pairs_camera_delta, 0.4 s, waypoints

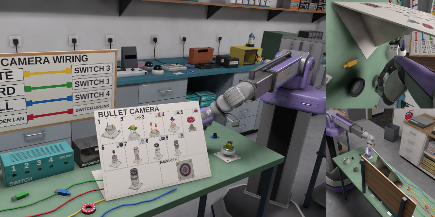R 141 98 1263, -14 52 85, -94 21 -28, 0, tips 18 39 103, 19 55 104, 7 32 72, -8 29 66, -17 31 59. Base. Camera 604, 8 -94 -35

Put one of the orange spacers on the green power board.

position x=+77 y=+13 z=-26 rotation rx=+19.8 ry=+2.6 rz=+12.6 thumb thumb_x=+1 thumb_y=+5 thumb_z=-3 index index_x=+1 index_y=-4 index_z=-3 middle middle_x=+0 middle_y=+0 middle_z=+0 ring ring_x=+0 ring_y=+0 ring_z=-1 little little_x=+1 little_y=+0 little_z=+1 | base forward=+0 left=+0 turn_left=+0.0
